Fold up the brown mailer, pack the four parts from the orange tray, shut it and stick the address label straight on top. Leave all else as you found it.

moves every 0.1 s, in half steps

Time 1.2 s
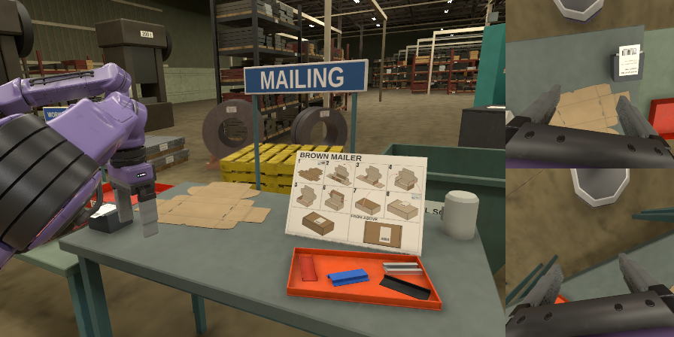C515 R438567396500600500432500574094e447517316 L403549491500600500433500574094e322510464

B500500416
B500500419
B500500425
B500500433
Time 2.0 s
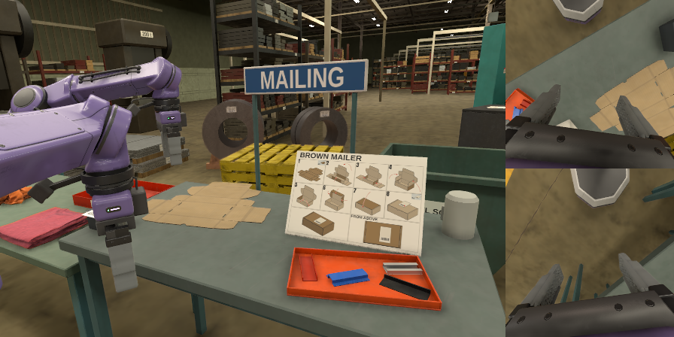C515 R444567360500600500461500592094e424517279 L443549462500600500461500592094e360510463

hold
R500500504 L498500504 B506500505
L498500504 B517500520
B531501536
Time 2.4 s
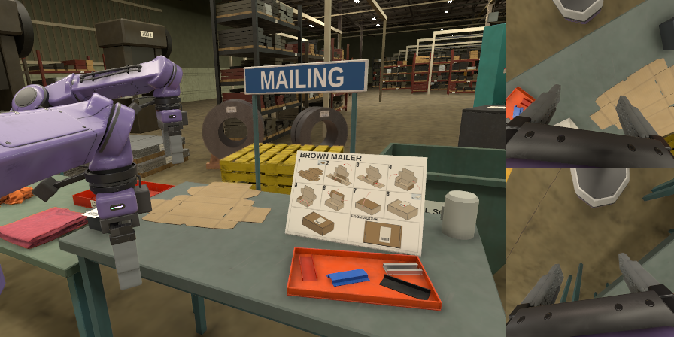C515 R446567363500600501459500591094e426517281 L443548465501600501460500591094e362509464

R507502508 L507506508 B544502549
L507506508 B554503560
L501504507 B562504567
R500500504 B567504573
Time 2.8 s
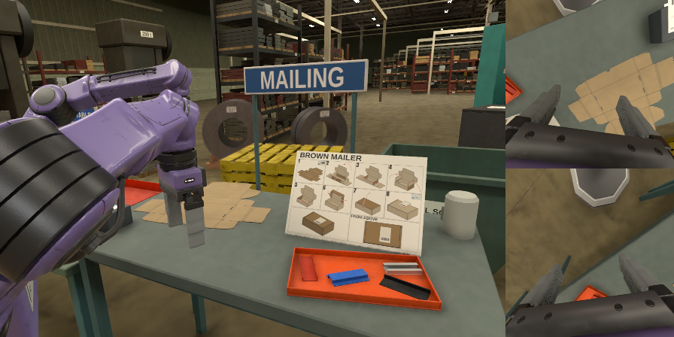C515 R465567393500600500444500583094e455517304 L444549492500600500445500583094e363509475

L496500503 B570505577
B570505577
B567505574
B561504566
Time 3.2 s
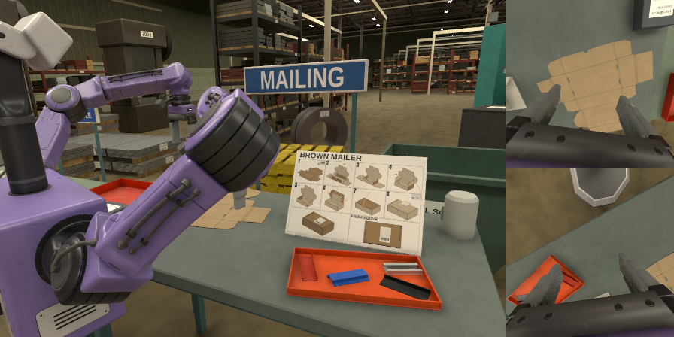C515 R480568432500600500428500570094e489517344 L439549525500600500428500570094e362509491

B553503558
B543502547
B531502534
R498498495 B518501520
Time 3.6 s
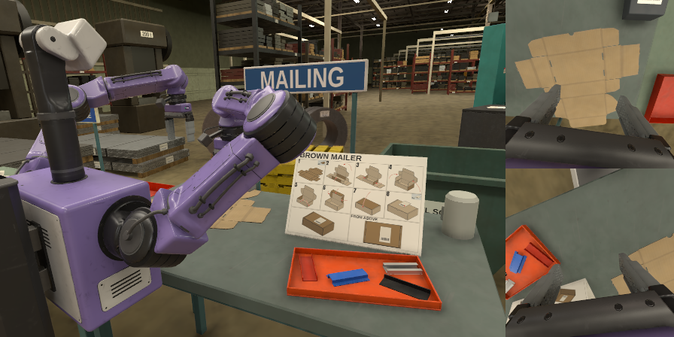C515 R484568456500600500420500560094e506516373 L432549544500600500420500560094e360509502

R499498493 L499496493
L500496491
R500498491 L502496492
hold
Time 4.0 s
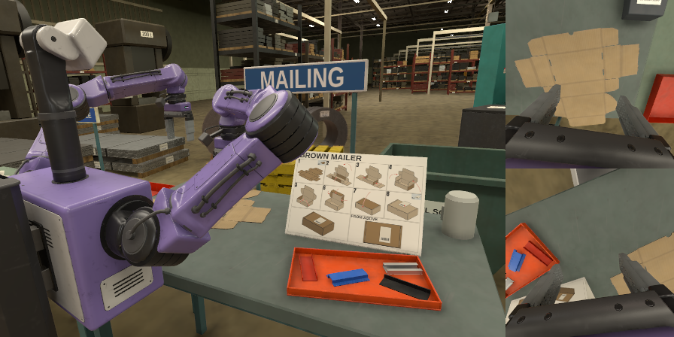C515 R484567456500600500420500560094e508517375 L432548543500600500420500560094e361509502

hold
hold
hold
hold
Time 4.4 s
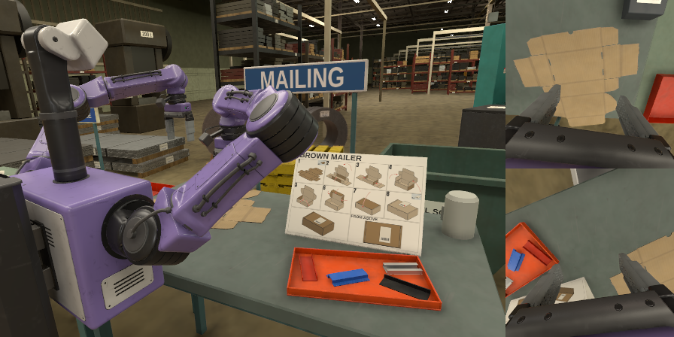C515 R484567456500600500420500560094e508517376 L432549544500600500420500560094e361509502

hold
hold
hold
R500498500 L500498500
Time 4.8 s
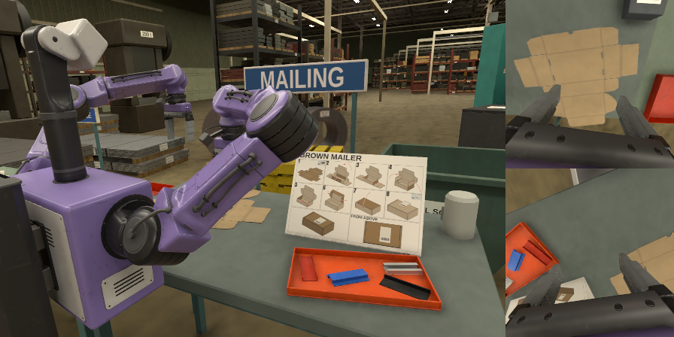C515 R484567456500600500420500560094e508517376 L432549544500600500420500560094e361509502

R500490500e500490500 L500490500e500490500
R500476500e500478500 L500476500e500478500
R500462500e500462500 L500462500e500462500
R498450499e498452499 L498450499e501452498
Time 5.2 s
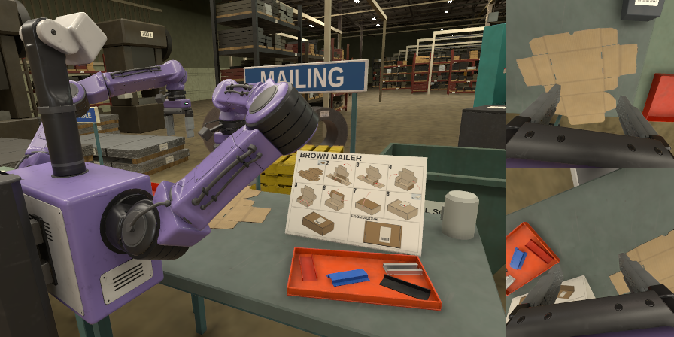C515 R485563456500600500420500560094e508514376 L432544544500600500420500560094e361506502

R498438499e496444498 L498438499e504446497
R500436500e496444500 L498436499e504446497
R500444500e498446499 L500444500e503448499
R500450500e500450500 L501450498e500450500
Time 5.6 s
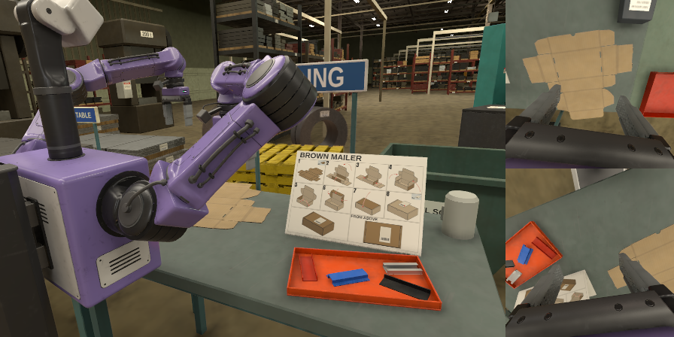C515 R484553456500600500420500560094e507504376 L432535543500600500420500560094e361497502

R500452500e500450500 L502450501e500450500
R500452500e502450501 L500450500e500450500
R500450500e500450500 L500450500e500448500
R498448499e500448500 L500450500e500448500
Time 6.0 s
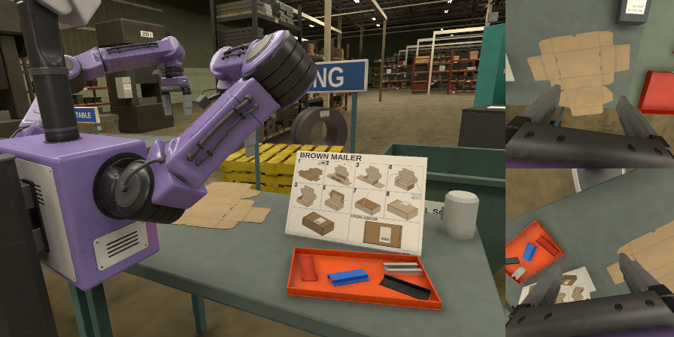C515 R485544456500600500420500560094e507495376 L432525543500600500420500560094e361489502

R500446500e500448500 L500448500e500448500
R500448500e500448500 L500448500e500448500
R500450500e500450500 L500450500e499448502
R500450500e500448500 L500450500e499448502
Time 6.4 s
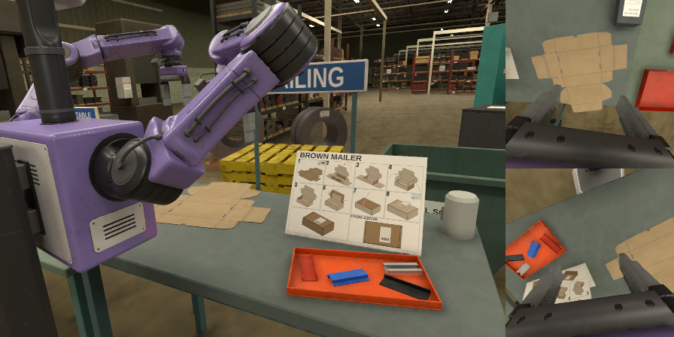C515 R485535456500600500420500560094e507486376 L432516544500600500420500560094e361480502

R500448500e500448500 L500448500e500448500
R500450500e500448500 L500448500e500448500
R500452500e501450498 L500450500e498448499
R498458499e504452500 L500458500e496450503
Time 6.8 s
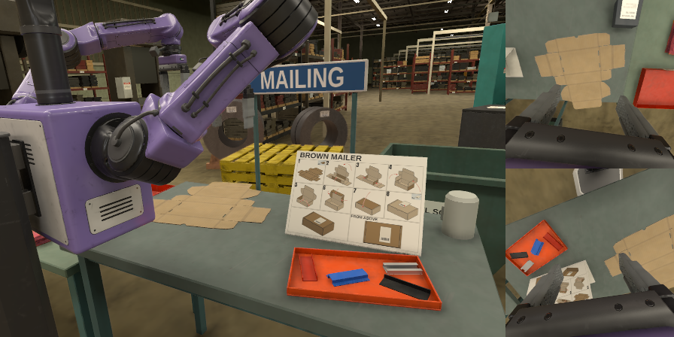C515 R484527456500600500420500560094e507477376 L432508544500600500420500560094e361471502

R501468498e504462500 L498470499e494458504
R500482500 L498484499
L500494500
hold
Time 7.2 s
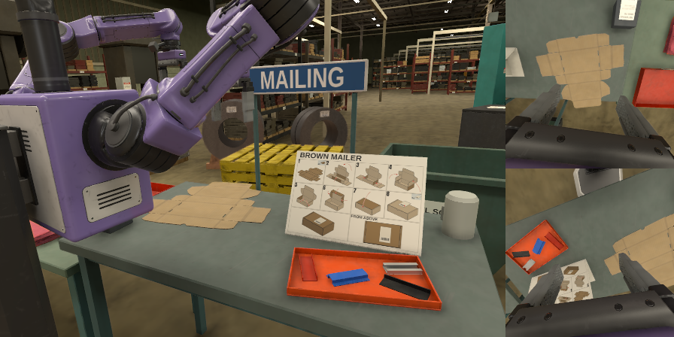C515 R484523456500600500420500560094e508472376 L432505543500600500420500560094e360465502

R500498500
L500498500
hold
R499502502 L498502499
R490530529503496504500 L499536497497496496500
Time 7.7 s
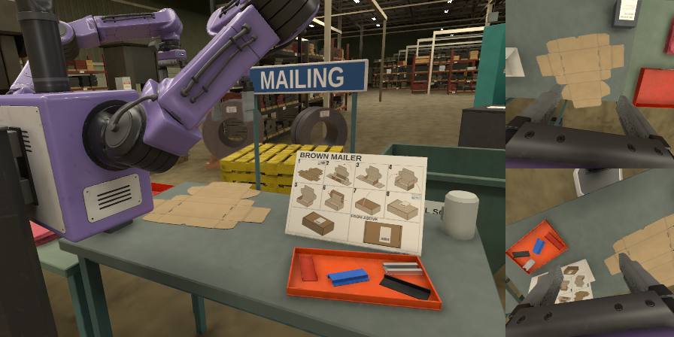C515 R484523456500600500420500560094e508472376 L432505543500600500420500560094e361465502

R479564559504492509500 L497578496496492491500
R469592585507490513500 L497614496493490487500e448528532
R466600595506490514460e520534589 L496626498492490485460e446534536
R465602597509488513460e517542591 L496626496492490485460e453540537
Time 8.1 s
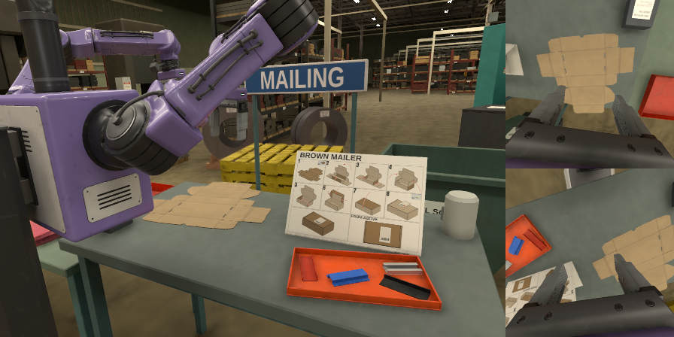C515 R480536468494600503417493556080e510475387 L432521543506600497417507556080e354469507

R466602595509488513460e514546592 L497624492494490486460e459540533
R465602592511488514460e508550591 L496622489493488487460e463542533
R466602590509490513460e503556591 L498622490493488487460e469544531
R467602593509490513500 L497624492492488485476
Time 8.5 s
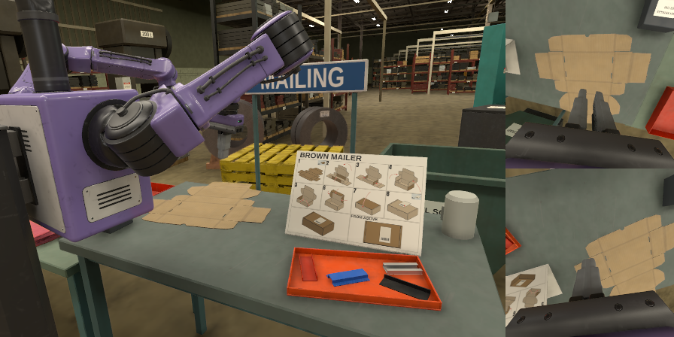C515 R474556486485599506414483549000e511484403 L431545541515599493414517549014e347476512

R466602595509488513500 L496624494492490485500
R466602595511488514500 L496624494492490485500
R465602592511488514500e483582583 L496624494494488486500e487550527
R467602593511490514500e478590580 L497624492494488486500e488554528
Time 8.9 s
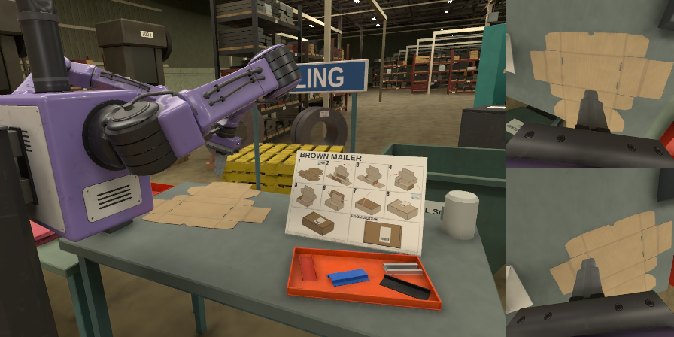C515 R468573502476597509413474542000e509495419 L431567540524596490413526542000e344484517

R467602593509490513500e469596579 L497624492494488486500e491558527
R466602595509490513500 L497622492494490486500e496558525
R466604595509488513500 L496624494492490485500e499560524
R466602595511488514500 L495624493491488487500e502564523
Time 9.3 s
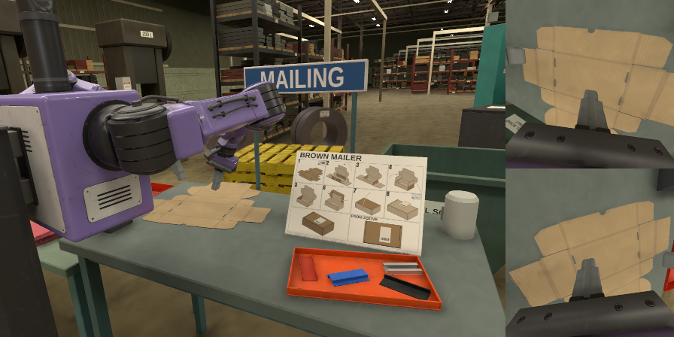C515 R462591518467594511413465535000e502512433 L431589539533594487413535535000e343494522

R469598589509490513500 L496620494493488487500e505564521
R477572564508494511500 L496586496496492491500
L499544497
R497510510
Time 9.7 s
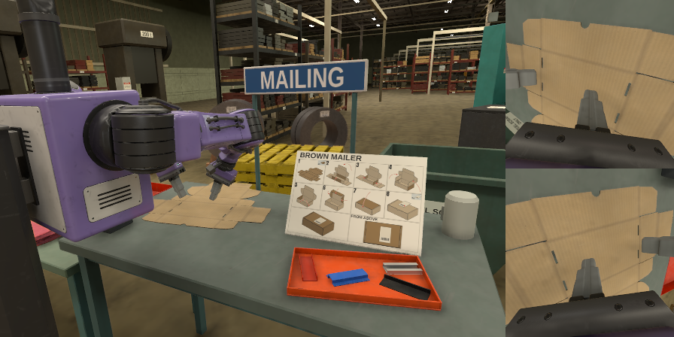C515 R459602529461591513414459530000e491527441 L430603539538591486414541530000e344503524

R500500500503500499500
hold
hold
hold
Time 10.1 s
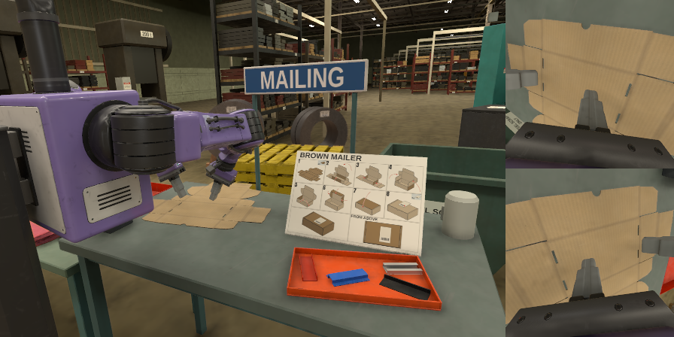C515 R459602528462591514414459530000e491527441 L430602538538591486414541530000e344503524

L499500502
R500498500 L499500502
R500498500
L500500500
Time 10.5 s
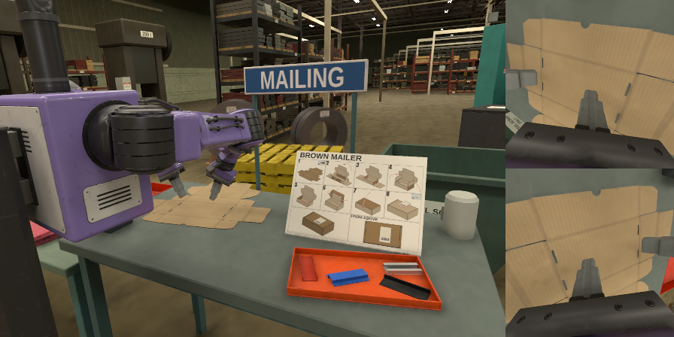C515 R459602529462591514414459530000e491527442 L430602538538591486414541530000e344503524

hold
hold
R496538498 L498538499500498500500
R496574496 L496572496
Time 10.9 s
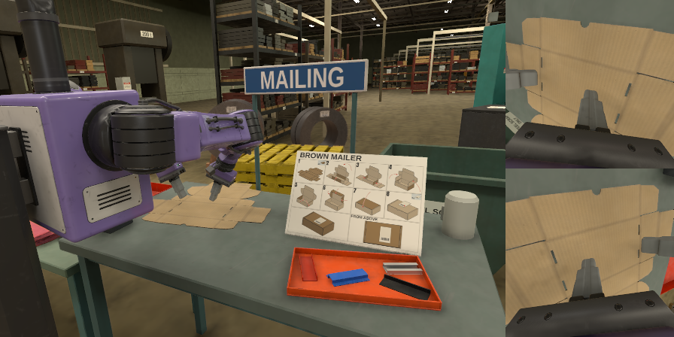C515 R458605528462591514414459530000e491528442 L430605538538591487414541530000e344504525

R494588495498498499500 L496588496
R496570498 L496568498
R499538502 L498538499
R499518497 L497516496
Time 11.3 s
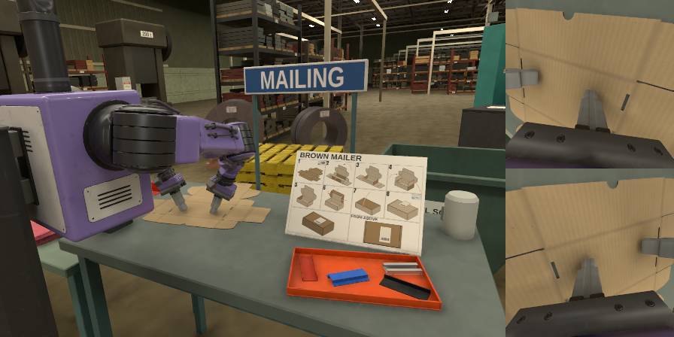C515 R458616528462591512413460530000e486535443 L430616538538591486414541529000e348510526

R498504486 L497504483
R496506469 L494506468
R494506454 L493506452e499482497
R489506441e560480465 L490506439e501478498
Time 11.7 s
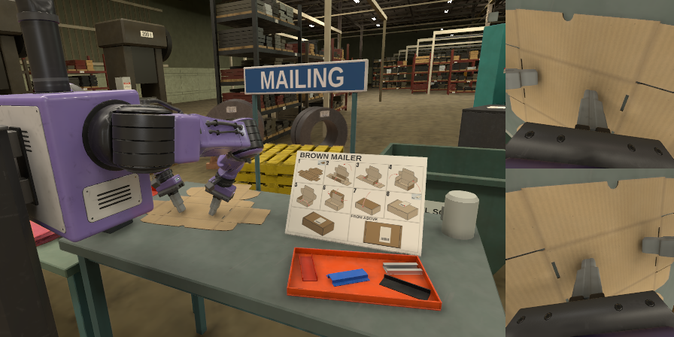C515 R457616524462592513413460530000e490533441 L429616534539591487414541530000e348508526

R487506433500502500500 L488506434499502502500
R485506432500504500500 L488506436500504500500
R485506436499508502500 L488506443498508499500
R484506438497510501500 L491506451497512501500
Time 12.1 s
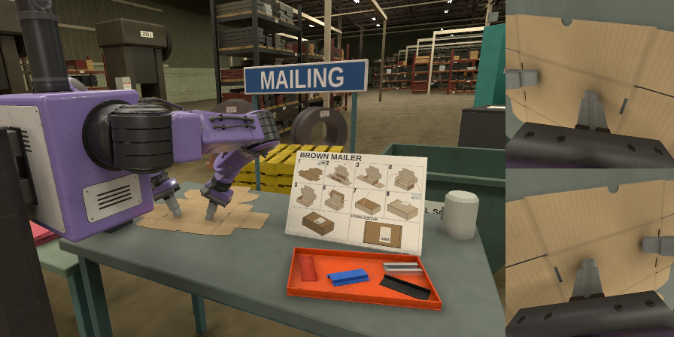C515 R455616513462591515414459532000e500528435 L427616524539591487415541532000e349504525

R485506441497514501500 L495506457497516501500
R486506444497516501500 L497506461499518502500
R491506446497518501500 L503506463500520500500
R496506449499520502500e522472478 L508506466500520500500
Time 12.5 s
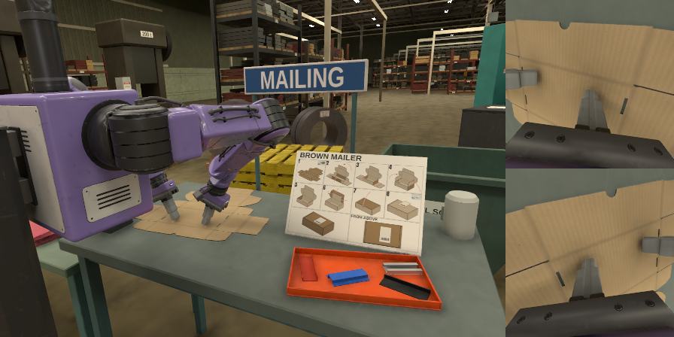C515 R453616504464591519418460541000e505522431 L426616518537591483418541541000e350503525

R503506450497520501500e523476476 L515506470498520499500
R509506451499520502500e521472475 L523506471497520501500
R515506452497520501500e518470478 L530506471497520501500
R521506450498518499500e515464479 L536506469500520500500
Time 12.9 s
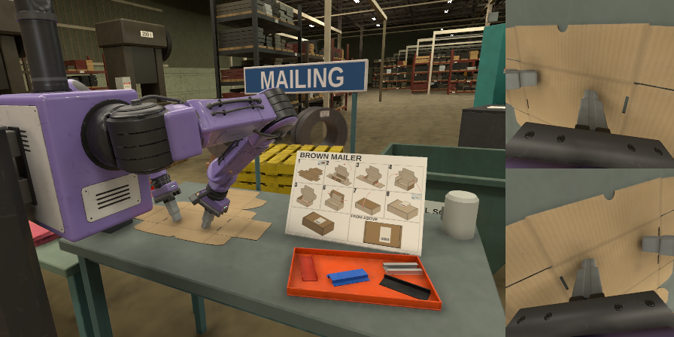C515 R455616497466591523424459550000e508517427 L429616513534591478423541550000e352505526

R525506450498516499500e517468475 L542506465500518500500
R528506454498514499500e518474473 L543506468500516500500
R522506466497510501500e512482481 L532506476498510499500
Re508496488
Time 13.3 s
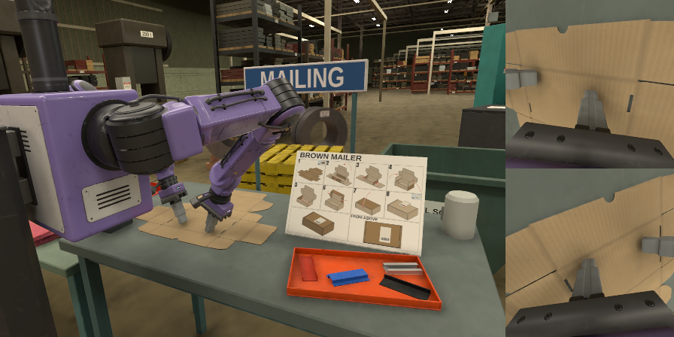C515 R459616490468591525428459556000e511512422 L435616509532592475428540556000e358506526

L507506495
hold
hold
R500506496500502500500 L504506497500502500500
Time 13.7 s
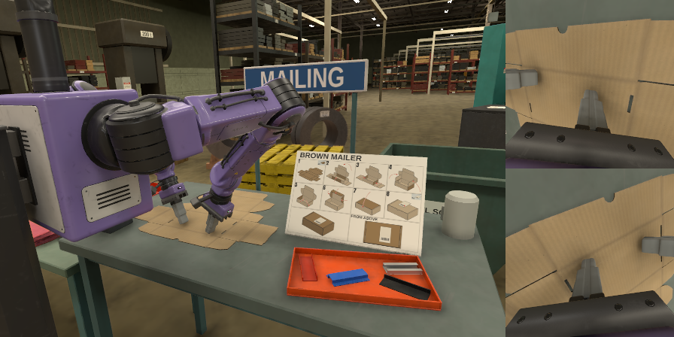C515 R459616490468591525428460557000e512512422 L435616508532591475428541556000e358507526

R499508493500504500500 L504508497500506500500
R495508488500508500500 L504508496500508500500
R493508483497510501500 L504508493500512500500
R490508479497514501500 L504508493500514500500
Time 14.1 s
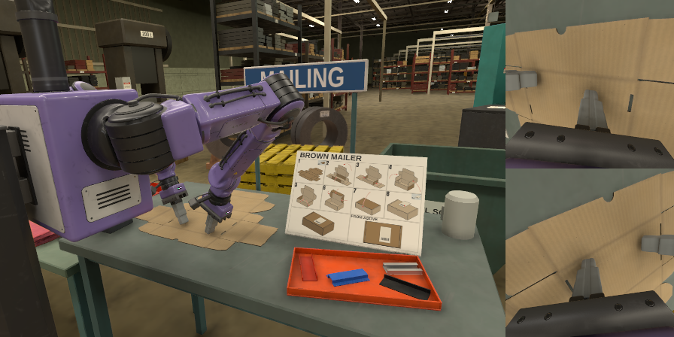C515 R459616489470591527431459560000e511510422 L435616508531592474431540560000e358507526

R488510476497514501500 L504508491498516499500
R486510475497516501500 L504508491498516499500
R486510475497514501500 L504508491498516499500
R488510480497510501500
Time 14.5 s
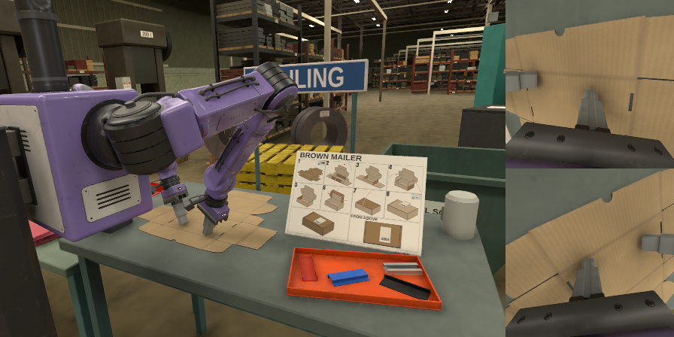C515 R457616485473591530436459566000e508504425 L435616507528591471437541566000e358509526

hold
hold
hold
hold
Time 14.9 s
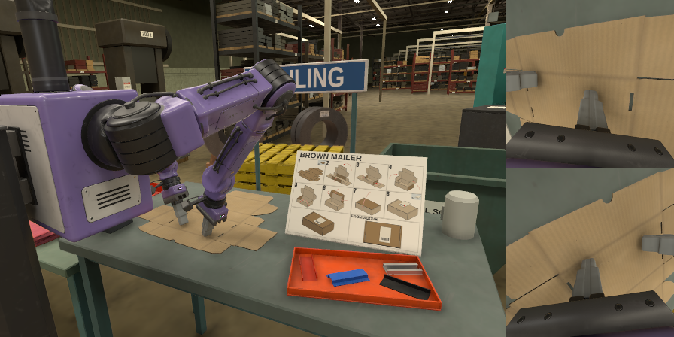C515 R457616485473591530437460566000e507503426 L435616506528591470437541567000e358510526

R520488510492494494540 L504486522507494508540e504482497
R547472526485488486540 L504470551513488515540e515460492
R585468549479482479540 L501468592521482521540e523454489
R603478563479480479540 L499478614520480523540e530466490
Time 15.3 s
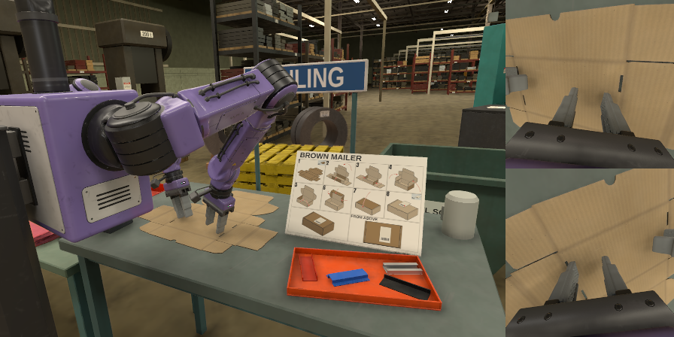C515 R466612490479596521430471565055e508503424 L436612516521595479430530565055e360505525

R613488570479480479540 L497488626520480523540e535484493
R616492572480482477524 L495492630520482523524e539492493
R617494574480482477500 L495494630520482523500e544500493
R613496570480482477500 L496496623521482521500e546510494
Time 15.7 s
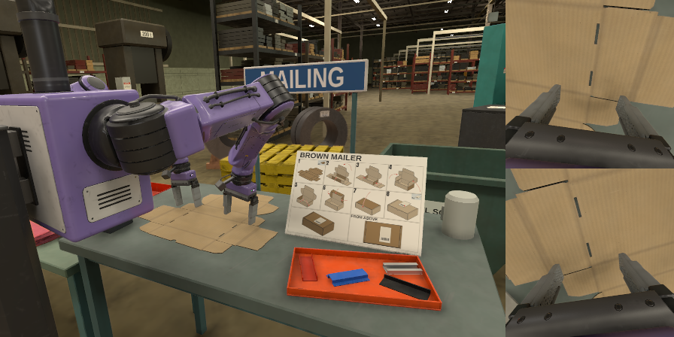C515 R486611502490599507420488559094e506510428 L435611538509599492420512559094e366503524

R580496549 L499498587514486516500
R541498525494494490500
hold
L498498499
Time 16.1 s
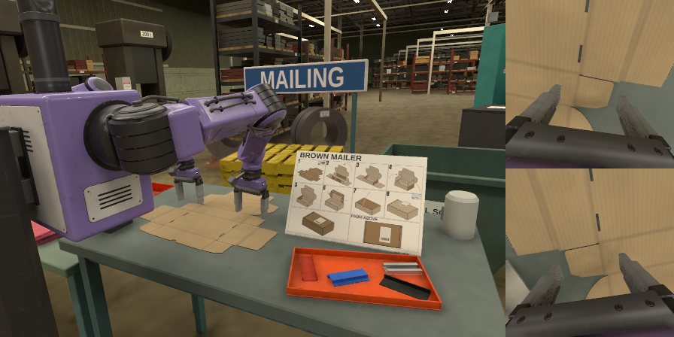C515 R494610507495600502417495556094e502514433 L435610546504600497417505555094e371504523

hold
hold
hold
hold
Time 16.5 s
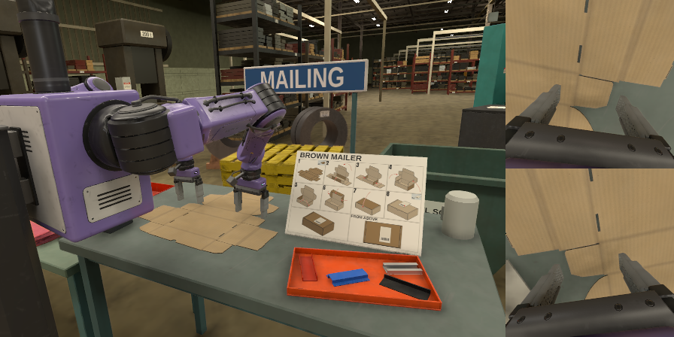C515 R493610507496600502417495556094e502514433 L435610546504600497417505555094e371504523

R501502498 L501502498
hold
hold
L500500500
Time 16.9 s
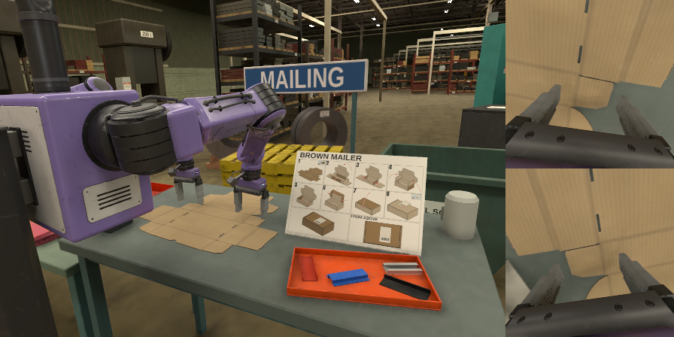C515 R494611507496600503417495556094e502514433 L435611546504600497417505555094e371504523

R500500500
hold
R500512500 L503514499
R498538504 L508540497
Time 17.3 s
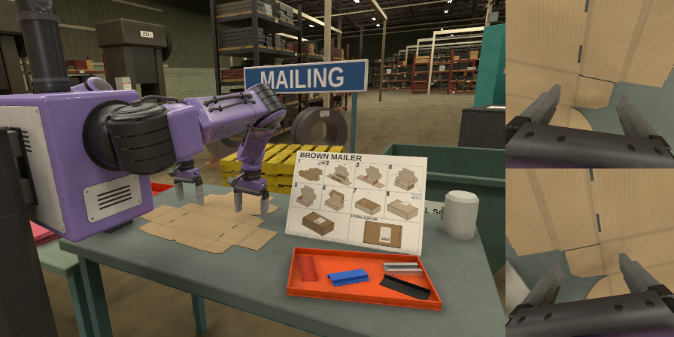C515 R494611507496600503417495556094e502514433 L435612546504600497417505555094e371504523

R495550506 L514550494
R487540512 L518538491
R487516512 L518514491
R487502507 L513504491
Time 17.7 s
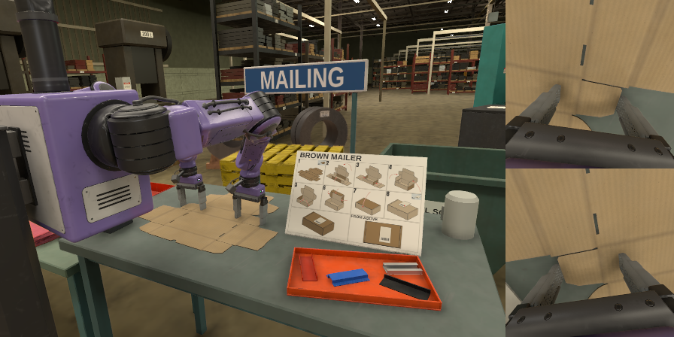C515 R492617508497600502417496556094e500518436 L437617545503600498417504555094e375508523

R493498505 L510500494
R493494505 L510494494
R493486505 L510488494
R490480506 L510480494
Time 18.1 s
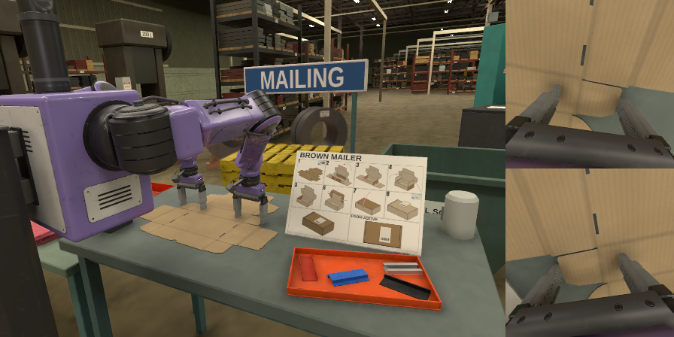C515 R493616508497600502417497556094e500518436 L437616545503600498417504555094e376508523

R488474505503500504500 L509474491
R486472506 L512472490
R483472507 L514472489
R482472509 L517472488
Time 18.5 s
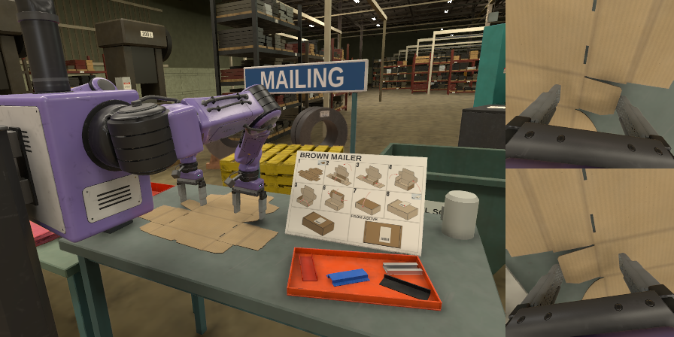C515 R492611509497600502417497556094e500515435 L438612545503600498417503555094e375505522

R482478509 L517476488
hold
L511496492497502496500
hold
hold
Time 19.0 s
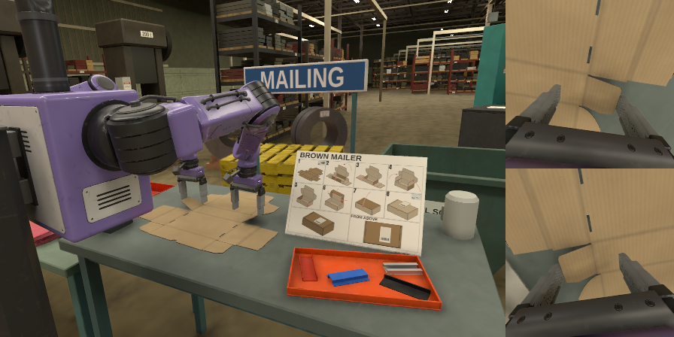C515 R491609509498600502417497556094e499513436 L439609544503600498417503555094e375503522

R504508497 L499506502
R515516492 L489514508e482514509
R520538488e517528488 L486538511e486528511
R519554489 L486554511e491536509
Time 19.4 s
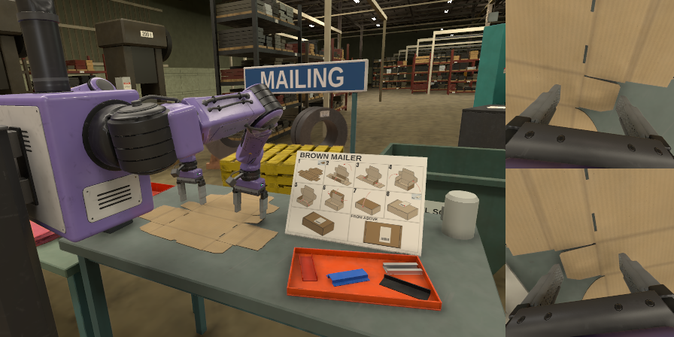C515 R493612508496600502417495555094e501514434 L437613545504600497417505556094e374505523

R508546493 L493546505
R502526501 L500524500
R493504505 L510504494
R487500509 L513502491
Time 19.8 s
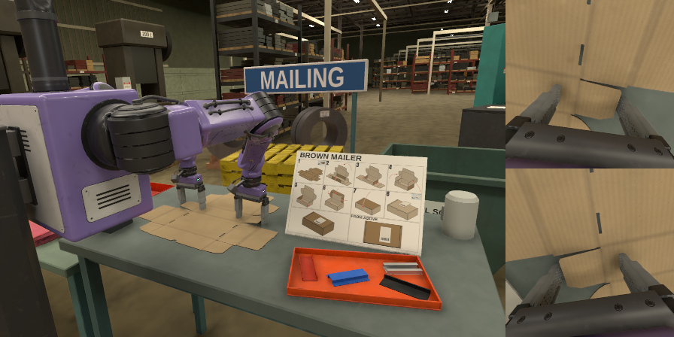C515 R493617508496600503417496556094e501519435 L437617545504600498417504556094e375509523

R486494511 L513496491
R492488507 L511488492
R489474508 L513474491
R484462510 L517460488
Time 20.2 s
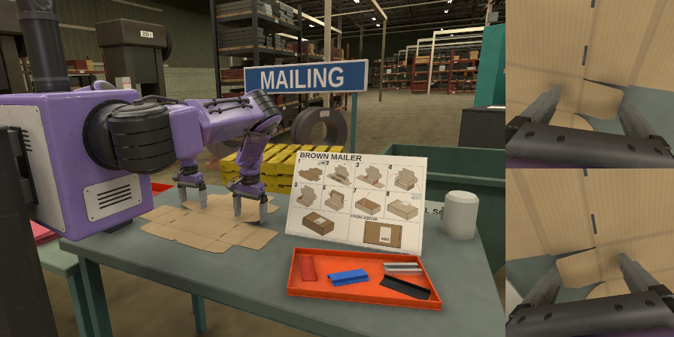C515 R492615509497600502417496556094e500517435 L438615545503600498417504556094e375507523

R474450516504500506500 L525450481496500494500
R465446521506500510486 L534446477494500490486
R458450526509500513500 L541450471491500487500
R451460531510500516478 L547460470489500486467e488494501
